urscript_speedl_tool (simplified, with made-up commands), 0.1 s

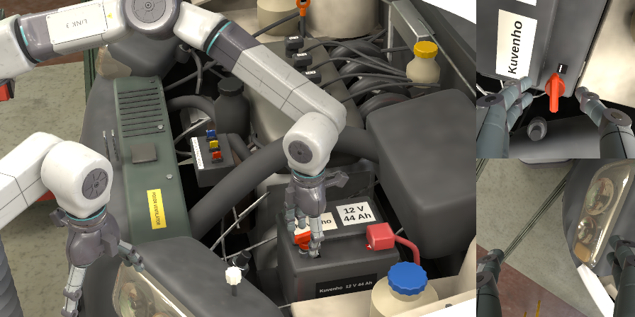R -252 924 860, 0 100 0, 57 0 82, 126, tips 0 -75 146, 12 74 147, -12 74 147. L 86 1059 1112, -2 100 5, 37 5 -93, 56, tips 0 35 152, 12 -38 153, -12 -38 153. Camera 1851, -3 61 79, 100 4 0

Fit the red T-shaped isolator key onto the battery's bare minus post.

right: speedl(in_tool([-0.009, -0.004, 0.005, 0.00, 0.00, 0.00]), a=5)
right: rq_move(0)
right: set_thumb([0.000, 0.000, 0.000])
right: set_index([0.000, 0.000, 0.000])
right: set_middle([0.000, 0.000, 0.000])
left: speedl(in_tool([0.002, 0.000, -0.068, 0.00, 0.00, 0.00]), a=5)
left: rq_move(0)
left: set_thumb([0.000, 0.033, -0.011])
left: set_index([0.000, -0.014, -0.005])
left: set_middle([0.000, -0.017, -0.004])
